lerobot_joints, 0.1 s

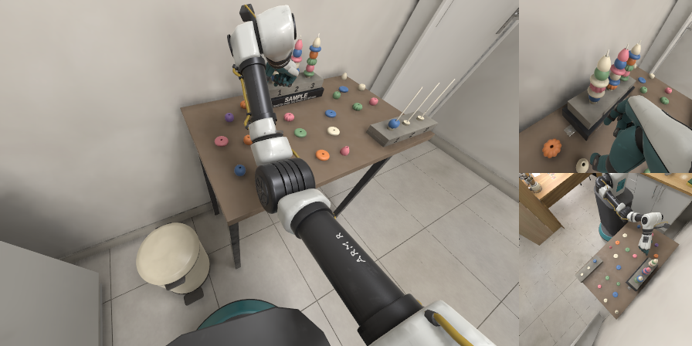R joints 82 -8 61 -27 -92 59, 768 -215 108, 28 19 -94, 56 -83 0, 32, tips 15 14 124, 15 79 125, 7 43 74, -10 40 66, -22 39 59. Torso joints 138. Base. Head -14 37. Camera 208 -23 409, 59 -19 -79, -24 -97 7
{"j1.pos": 82.1, "j2.pos": -7.8, "j3.pos": 61.2, "j4.pos": -27.3, "j5.pos": -92.4, "j6.pos": 59.1, "grip.pos": 33, "thumb_x.pos": 14.6, "thumb_y.pos": 14.2, "thumb_z.pos": 124.1, "index_x.pos": 15.1, "index_y.pos": 78.8, "index_z.pos": 125.4, "middle_x.pos": 6.6, "middle_y.pos": 43.2, "middle_z.pos": 73.7, "ring_x.pos": -9.9, "ring_y.pos": 40.0, "ring_z.pos": 65.7, "little_x.pos": -21.5, "little_y.pos": 39.1, "little_z.pos": 59.4, "t1.pos": 138.5, "forward.pos": 0.0, "left.pos": 0.0, "turn_left.pos": 0.0, "pan.pos": -14.2, "tilt.pos": 36.7}

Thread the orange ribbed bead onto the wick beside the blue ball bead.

{"j1.pos": 83.1, "j2.pos": -11.5, "j3.pos": 53.2, "j4.pos": -30.1, "j5.pos": -87.2, "j6.pos": 63.6, "grip.pos": 33, "thumb_x.pos": 14.7, "thumb_y.pos": 14.1, "thumb_z.pos": 124.1, "index_x.pos": 15.2, "index_y.pos": 79.7, "index_z.pos": 125.5, "middle_x.pos": 6.6, "middle_y.pos": 43.3, "middle_z.pos": 73.4, "ring_x.pos": -10.0, "ring_y.pos": 40.4, "ring_z.pos": 65.3, "little_x.pos": -20.9, "little_y.pos": 38.8, "little_z.pos": 59.5, "t1.pos": 138.5, "forward.pos": 0.1, "left.pos": -0.1, "turn_left.pos": 0.0, "pan.pos": -14.2, "tilt.pos": 36.7}
